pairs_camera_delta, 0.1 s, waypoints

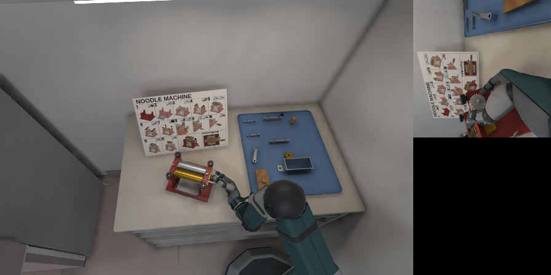R 40 162 973, -77 -64 0, 14 -16 98, 29, tips 14 16 124, 15 75 125, 6 44 66. Base. Camera 1012, 0 -53 -85

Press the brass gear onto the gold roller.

position x=+0 y=+0 z=+0 rotation rx=-0.3 ry=-0.4 rz=-0.2 grip=+1 thumb thumb_x=+1 thumb_y=+1 thumb_z=+0 index index_x=+0 index_y=+1 index_z=+0 middle middle_x=+0 middle_y=+0 middle_z=+6 | base forward=+0 left=+0 turn_left=+0.0
